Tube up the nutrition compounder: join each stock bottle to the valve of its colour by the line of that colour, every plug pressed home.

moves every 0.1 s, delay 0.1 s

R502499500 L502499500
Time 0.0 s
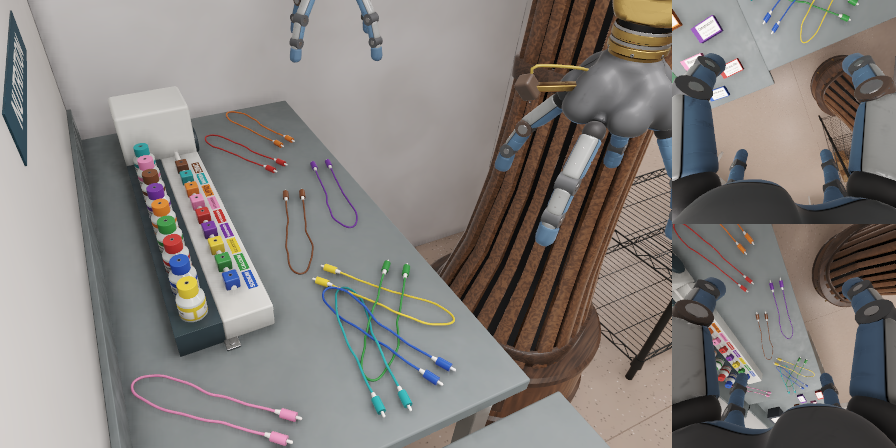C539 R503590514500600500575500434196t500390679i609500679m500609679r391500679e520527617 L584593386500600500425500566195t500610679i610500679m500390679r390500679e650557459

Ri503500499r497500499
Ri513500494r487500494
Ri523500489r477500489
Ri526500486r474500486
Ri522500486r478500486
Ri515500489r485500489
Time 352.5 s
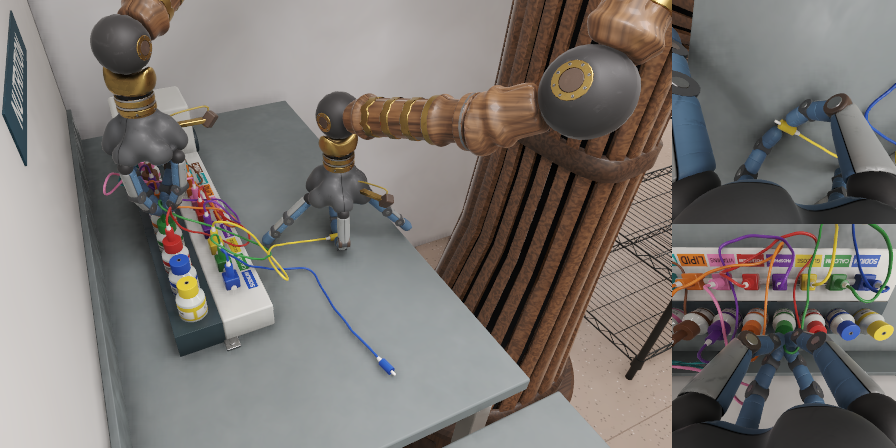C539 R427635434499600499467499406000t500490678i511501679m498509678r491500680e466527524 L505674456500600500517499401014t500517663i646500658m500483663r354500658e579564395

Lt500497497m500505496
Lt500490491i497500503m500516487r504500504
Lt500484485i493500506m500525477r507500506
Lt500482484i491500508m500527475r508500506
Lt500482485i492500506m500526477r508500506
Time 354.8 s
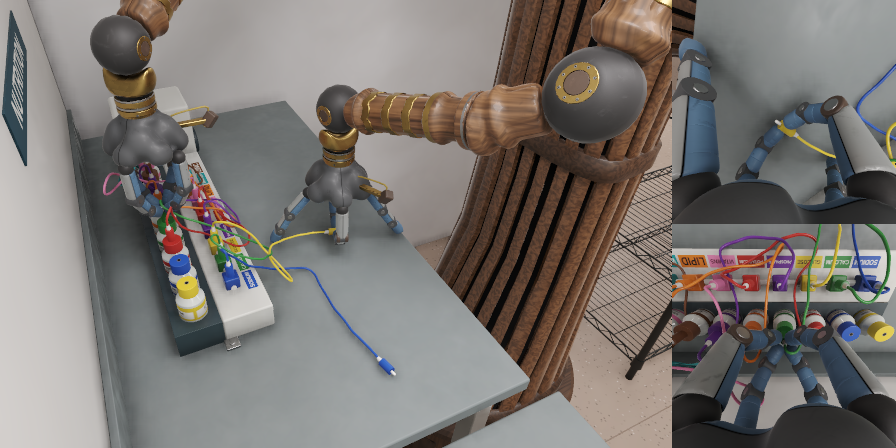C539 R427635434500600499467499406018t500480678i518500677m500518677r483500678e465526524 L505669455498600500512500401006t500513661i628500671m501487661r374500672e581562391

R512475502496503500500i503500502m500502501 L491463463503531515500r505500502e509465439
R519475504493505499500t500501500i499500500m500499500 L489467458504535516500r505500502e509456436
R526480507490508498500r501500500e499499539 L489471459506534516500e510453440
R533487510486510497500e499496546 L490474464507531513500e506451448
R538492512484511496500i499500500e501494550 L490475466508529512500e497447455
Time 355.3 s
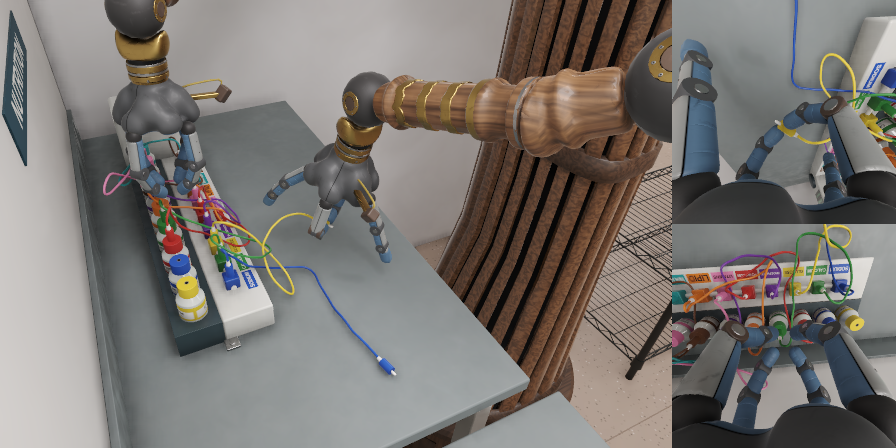C539 R434624435500599489460490409029t500476679i525500679m500524679r476500679e464525540 L498650436473595514457501410006t500512662i628500672m500487661r383500676e587544360

R536494511485511496500e503494543 L490478471508525510500e488446464
R528496508489508497500e503496530 L492484478507518506500
R521498506491506497500e502497521 L494488483506513504500
R519499505492505497500e503497518 L494490485506511503500e481468490
R519498505493505498500e504498517 L494490485505510503500e487477494
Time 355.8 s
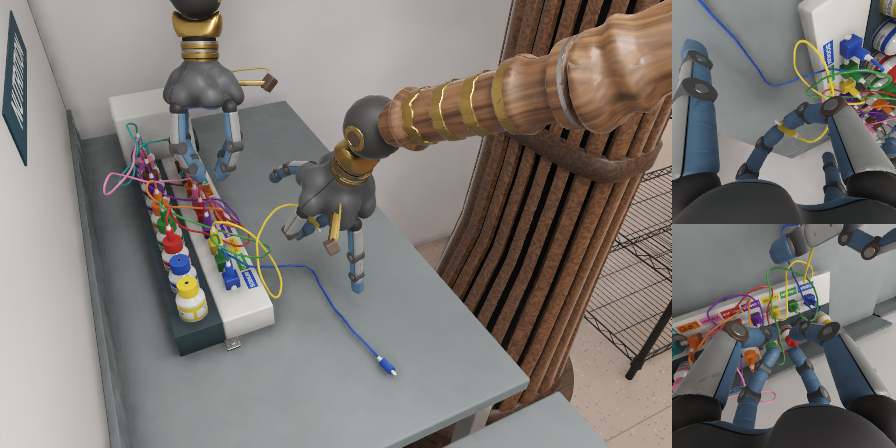C539 R450620439500594466444472422028t500476679i524500679m500524679r476500679e465522561 L494640424469587537425501434006t500512662i628500672m500487661r384500677e583519343

R519498506493505498500e504498517 L495489487505511503500e496488496
R520498506492505498500e504499517 L496489487505511503500e509503498
R519498506492505498500e505500516 L496489487505511504500e519517500
R521499504492506498500e510507516 L496489487506513504500e525529505
R524500501492506498500 L494488484507516503500e523536512
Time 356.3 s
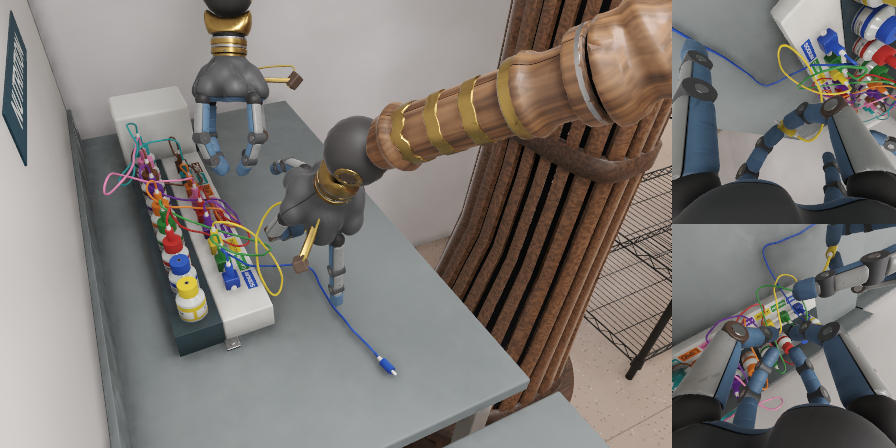C539 R460619442500588453436464433028t500476679i524500679m500524679r476500679e468521573 L491634416473582551413501451006t500512662i628500672m500487661r384500677e585515340

R527500499491506499500 L493486481508517503500e513535517
R527500498491506499500 L493486481509518503500e498526517
R527501496491506498500 L493487482509518503500
R529505483492506498500 L492491487509518502500
R531509467494504499500 L491496493509518502500
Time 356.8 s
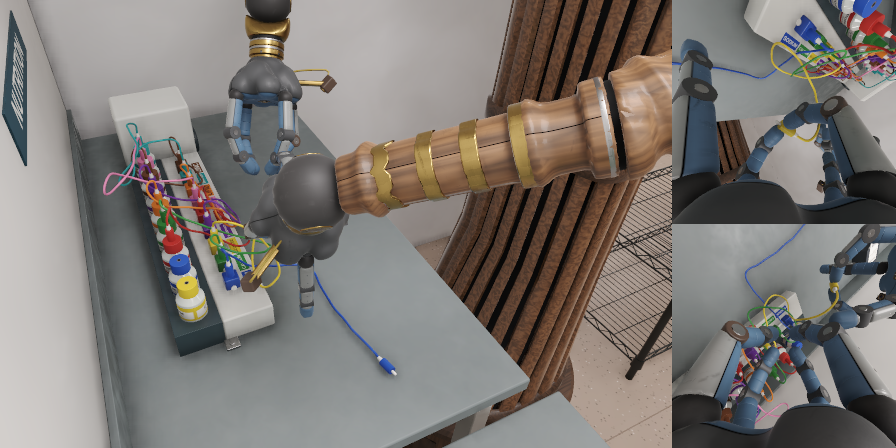C539 R473619440496580440427456447028t500476679i524500679m500524679r476500679e482535583 L487627407487571569402501481006t500512662i628500672m500487661r384500677e589529346

R526507458497502500500 L494503504506512501500
R518500457 L499509511502505500500
R512492465e498511467 L502509510
R507487475 L502505506t500482484m498525480
R503488486
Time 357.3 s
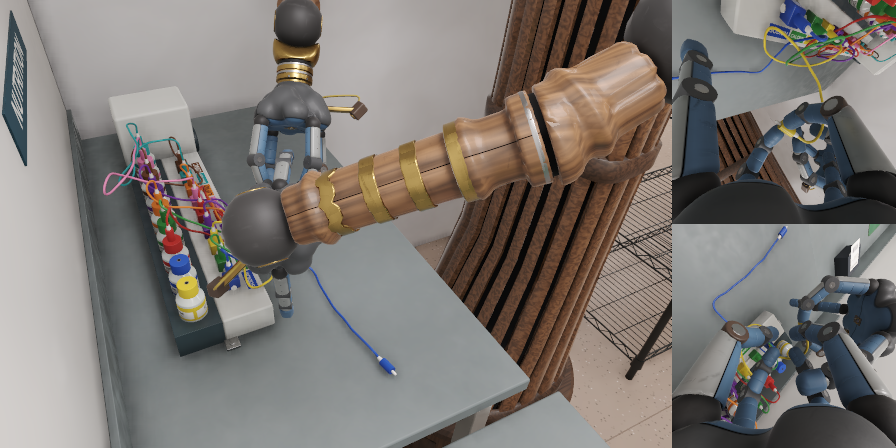C539 R484621420494576436425455453028t500476679i524500679m500524679r476500679e491550569 L485628408499564577400500499006t500512662i628500672m500487661r384500677e578532354

R502493493
hold
hold
R500499501m501502501
hold
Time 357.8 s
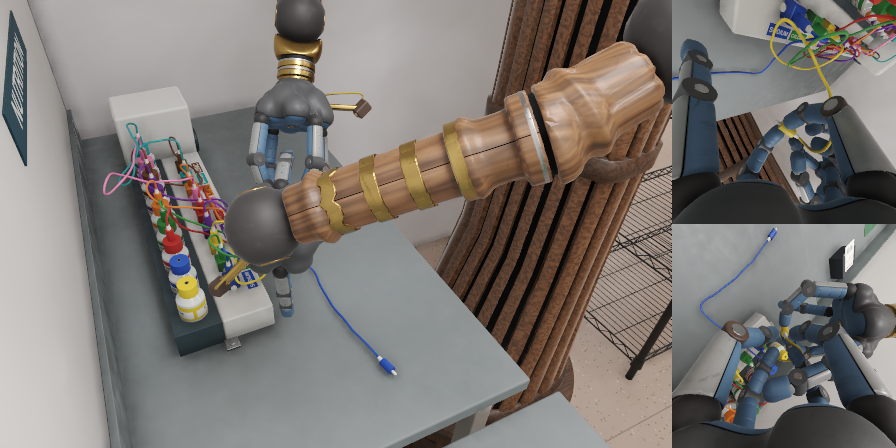C539 R485617416494576436425454453027t500476679i524500679m499522678r476500679e490551565 L485629409499564576400500499006t500512661i628500672m500486661r384500677e578532355

Rm502502501
Rm502502501
Rm502503501
R501501498
R501503496501500499500t500502500i498500500m501499500r502500500
R501506494502499499500t500505500i495500500m500495500r504500500
R501507493r505500500
